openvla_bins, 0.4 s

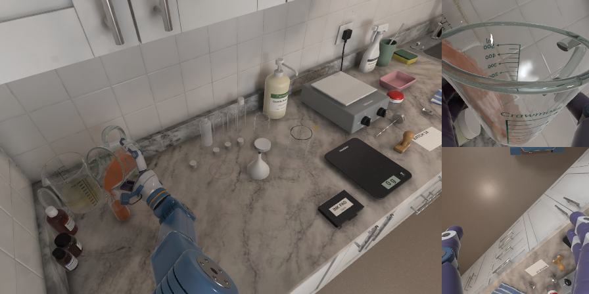R 742 59 403, 5 71 70, -97 -12 19, 126, tips 0 -75 146, 12 74 147, -12 74 147. L -277 31 727, -73 -64 26, 46 -73 -51, 92, tips 0 55 146, 12 -55 147, -12 -53 147. Camera 1606, -5 -71 -70

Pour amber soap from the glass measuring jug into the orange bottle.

128 128 128 128 128 128 255 128 128 128 128 128 128 128 128 128 127 127 127 130 129 128 156 128 128 128 128 129 128 128 128 128
